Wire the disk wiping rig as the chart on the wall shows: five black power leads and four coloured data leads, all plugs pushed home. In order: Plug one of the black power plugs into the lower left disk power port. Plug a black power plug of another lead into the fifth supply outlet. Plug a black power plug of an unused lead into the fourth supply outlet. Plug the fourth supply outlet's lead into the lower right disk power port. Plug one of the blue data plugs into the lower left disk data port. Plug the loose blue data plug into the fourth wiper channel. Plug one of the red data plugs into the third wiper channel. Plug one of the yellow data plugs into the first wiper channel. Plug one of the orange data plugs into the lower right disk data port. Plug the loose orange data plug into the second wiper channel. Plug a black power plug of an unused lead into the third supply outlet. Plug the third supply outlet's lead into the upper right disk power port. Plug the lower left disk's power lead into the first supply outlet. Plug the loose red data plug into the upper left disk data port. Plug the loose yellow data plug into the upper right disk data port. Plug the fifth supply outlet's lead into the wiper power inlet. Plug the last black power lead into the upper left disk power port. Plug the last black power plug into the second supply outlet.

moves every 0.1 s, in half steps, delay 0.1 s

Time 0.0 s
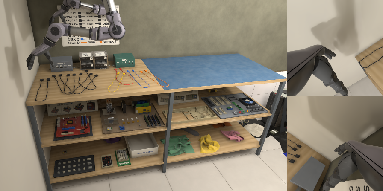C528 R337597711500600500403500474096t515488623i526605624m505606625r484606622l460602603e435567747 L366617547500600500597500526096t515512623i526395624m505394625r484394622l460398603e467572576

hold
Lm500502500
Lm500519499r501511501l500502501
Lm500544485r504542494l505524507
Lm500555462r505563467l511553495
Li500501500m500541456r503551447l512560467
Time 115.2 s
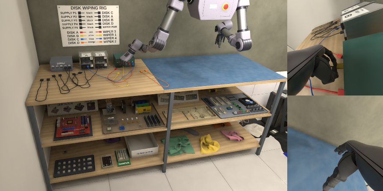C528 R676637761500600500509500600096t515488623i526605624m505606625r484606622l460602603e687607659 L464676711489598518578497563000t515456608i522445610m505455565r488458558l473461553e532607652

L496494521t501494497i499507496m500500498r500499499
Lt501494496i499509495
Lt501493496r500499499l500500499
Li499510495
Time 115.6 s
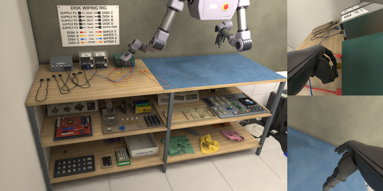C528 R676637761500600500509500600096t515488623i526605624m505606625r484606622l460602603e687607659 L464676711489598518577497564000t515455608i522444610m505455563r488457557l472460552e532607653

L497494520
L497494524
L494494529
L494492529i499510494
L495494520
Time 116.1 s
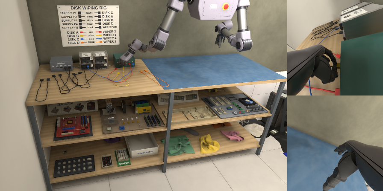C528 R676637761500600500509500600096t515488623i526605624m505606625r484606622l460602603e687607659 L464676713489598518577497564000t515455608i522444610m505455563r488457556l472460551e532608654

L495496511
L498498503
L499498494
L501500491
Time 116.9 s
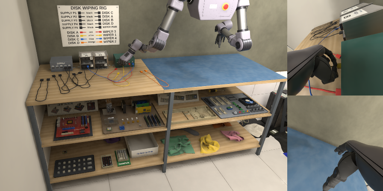C528 R676636762500600500509500600096t515488623i526605624m505606625r484606622l460602603e687607659 L464676712488597519578497563000t515456608i522445610m505455563r488457556l472460551e532607652

hold
Lt501498498i500504497m500500502r500501502l500500502
Lt500506499i500499498m500501507r500503506l501502505
Lt500511500i500495499m500501508r500501507l501502506
Lt500511500i501494500m500500506r500501506l500501505
Lt500507501i500494501m500500505r500501505l500500504
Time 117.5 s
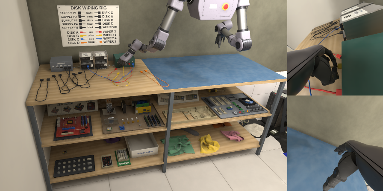C528 R676636762500600500509500600096t515488623i526605624m505606625r484606622l460602603e687607659 L463676711488597519578497563000t515461608i522444609m505457569r489459561l473462555e532607651

Li500498500
hold
L501496498i500501500
L504482493
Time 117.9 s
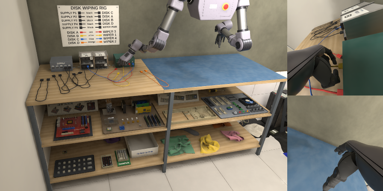C528 R676636762500600500509500600096t515488623i526605624m505606625r484606622l460602603e687607659 L464676711488597519578497563005t515468609i522439609m505457574r489460566l473462559e532607651

L507470488
L521476480
L539490475498498499500
L562502468498496499500
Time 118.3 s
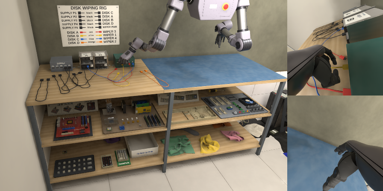C528 R676637762500600500509500600096t515488623i526605624m505606625r484606622l460602603e687607659 L466672709488597519578497563005t515468609i522440609m505457574r489460566l473462559e532607646

L577508463498494499500
L586512456497494498500
L585514458497494498500
L585514458498494499500
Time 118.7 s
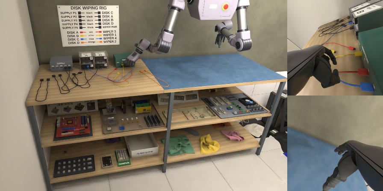C528 R676637762500600500509500600096t515488623i526605624m505606625r484606622l460602603e687607659 L481673700488598517575498566005t515468609i522440609m505457574r489460566l473462559e542608637

L583512460498494499500
L581510460497494498500
L570510466497496498500
L555508473498496499500
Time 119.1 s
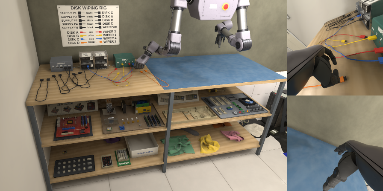C528 R676637762500600500509500600096t515488623i526605624m505606625r484606622l460602603e687607659 L500675691488598515572498569005t515468609i522440609m505457574r489460566l473462559e558608631

L538506481
L521504489
hold
hold
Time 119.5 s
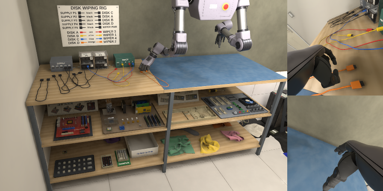C528 R676636762500600500509500600096t515488623i526605624m505606625r484606622l460602603e687607659 L509677687488598514571499571005t515468609i522440609m505457574r489460566l473462559e567607628

hold
hold
L490510513
L483522524
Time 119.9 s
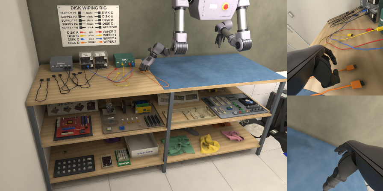C528 R676637762500600500509500600096t515488623i526605624m505606625r484606622l460602603e687607659 L509677687489598514571498571005t515468609i522440609m505457574r489460566l473462559e567607628

L483524524
L490524517
L495522509
L498520503
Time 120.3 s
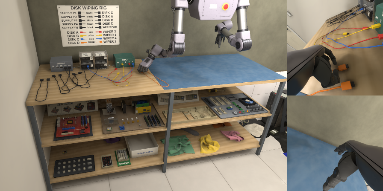C528 R676637762500600500509500600096t515488623i526605624m505606625r484606622l460602603e687607659 L505682692489598513571499571005t515468609i522440609m505457574r489460566l473462559e564609633

L500514500
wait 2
Lt500499500i500501500
Lt500496500i500505500
hold
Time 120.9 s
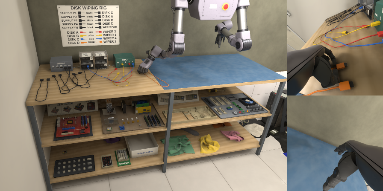C528 R676637762500600500509500600096t515488623i526605624m505606625r484606622l460602603e687607659 L505684692488598514571498571004t515467608i522440609m505457574r489460566l473462559e563610634

Li500504501
Lt500497501i500505501
Li500505500
Lt500497500i500499500
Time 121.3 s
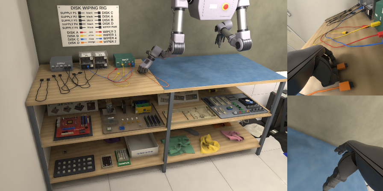C528 R676637762500600500509500600096t515488623i526605624m505606625r484606622l460602603e687607659 L505684692488598514571499571000t515464608i521446610m505457574r489460566l473462559e563610634

Lt500496500i500498500
hold
Lt500497500i500499500
Lt500497500
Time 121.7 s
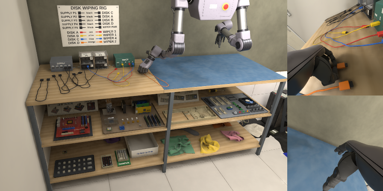C528 R676636762500600500509500600096t515488623i526605624m505606625r484606622l460602603e687607659 L505684692488598514571498571000t516460608i522446610m505457574r489460566l473462559e563610635

Lt500497500
Lt500497500
Lt500497500
Lt500497500
Lt499497500
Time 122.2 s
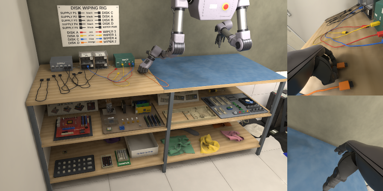C528 R676636762500600500509500600096t515488623i526605624m505606625r484606622l460602603e687607659 L505684692488598514571498571000t516458608i522444610m505457574r489460566l473462559e563610635

Lt499497500
Lt500497500
Lt500496500
hold
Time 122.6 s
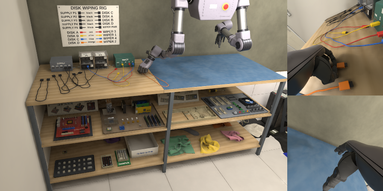C528 R676636762500600500509500600096t515488623i526605624m505606625r484606622l460602603e687607659 L505684692488598514571498571000t516457608i522444610m505457574r489460566l473462559e563610635

Lt500501500
Lt500497498i500505498m500500499r500500499l500500499
Lt501494496i500508496m500500497r500500497l500500497
Lt501492495i499509495
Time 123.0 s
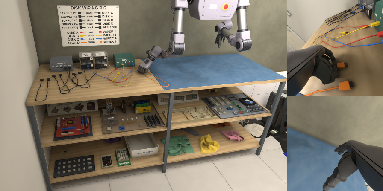C528 R676637762500600500509500600096t515488623i526605624m505606625r484606622l460602603e687607659 L505684692488598514571499571000t516457608i522445609m505457573r489460566l473462559e563610635

L501502498t501492496m500500497r500500497
Lm500500497r500500497l500500498
Lm500500497l500500498
Lm500500497r500500497l500500498
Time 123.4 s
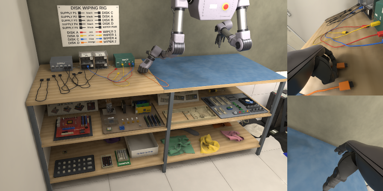C528 R676636762500600500509500600096t515488623i526605624m505606625r484606622l460602603e687607659 L505684692488598514571498571000t516456608i522446609m505456569r489460562l473462556e563610635

Lm500500497r500500497l500499498
L501498498m500500497l500499498
L501484498m500500497r500499497l500499498
L498468499t500495497i499505497m500500497l500499498
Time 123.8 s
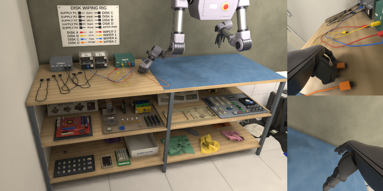C528 R676637762500600500509500600096t515488623i526605624m505606625r484606622l460602603e687607659 L505684692489598513571499571000t516456608i522446609m505456566r489460558l473461553e563610634

L488454497500498500500t500497499i500503499m500499498r500499499
L479444492500494500500m500499500r500498500
L469430486500490500500
L459422482500490500500t500496498i499504498
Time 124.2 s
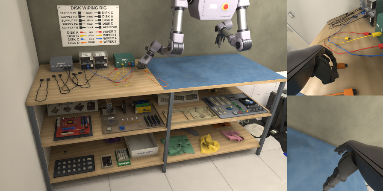C528 R676636762500600500509500600096t515488623i526605624m505606625r484606622l460602603e687607659 L502673690488598513568498573000t516457608i522445610m505456564r488458557l472460552e561609631

L446430481498492499500t501495497i500505497
L433442482498494499500t501494497i500506497m500500499r500500499
L421456484499500502500t501493496i500507496
L412470486499504502500t501494497i500506497
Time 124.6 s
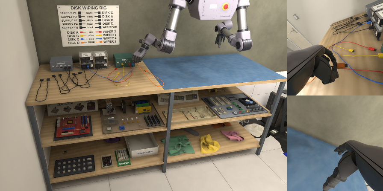C528 R676636762500600500509500600096t515488623i526605624m505606625r484606622l460602603e687607659 L490659686488598513565498576000t516456608i522445610m505455564r488457556l472460551e544604625

L408476486498504499500t500497498i500503498
L402478487500504500500t500496498i500504498r500500501
L402480487500506500500t500495497
L405480486500506500500i500505497
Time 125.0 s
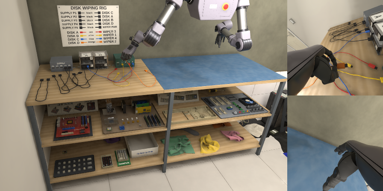C528 R676637762500600500509500600096t515488623i526605624m505606625r484606622l460602603e688607659 L469654683488598513567499574000t516457608i522445610m505455563r488457556l472460551e519591620

L402480487500506500500t501493496i500506496r500500499
L405482486i500507496
L410494489500504500500t501492496i499508496
L418510492500508500500
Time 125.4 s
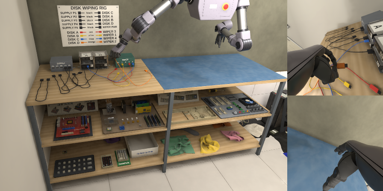C528 R676637762500600500509500600096t515488623i526605624m505606625r484606622l460602603e687607659 L448650680488598513570499572000t516456608i522446609m505455563r488457556l472460551e500572621

L427538497500512500500l500499499
L435562502500512500500
L448580508501514503500
L455582508501514503500
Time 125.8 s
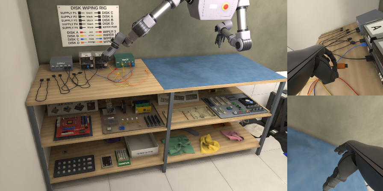C528 R676636762500600500509500600096t515488623i526605624m505606625r484606622l460602603e687607659 L432660680491599514575498566000t516456608i521446610m505455563r488457556l472459551e501578627

L466570505499512502500
L477550507499508502500
L490528505501504503500
hold
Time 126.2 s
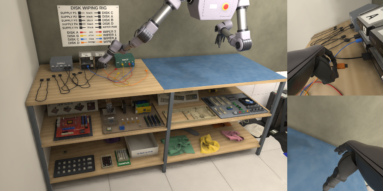C528 R676636762500600500509500600096t515488623i526605624m505606625r484606622l460602603e687607659 L425672681492599515580498560000t516456608i521446610m505455563r488457556l472459551e507590640

Lt501493496i500506496
Lt500495498i500504498
Lt500496498i500503498r500500501l500501501
Lm500500501
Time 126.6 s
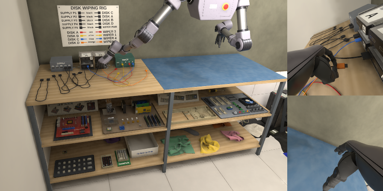C528 R676637762500600500509500600096t515488623i526605624m505606625r484606622l460602603e687607659 L425673681491598515580499560000t516456608i522446610m505455563r488457556l472459551e508591641

Lr500500502
Lm500500502l500500501
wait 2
L498506518502498501500r500501500
L497512536504496500500
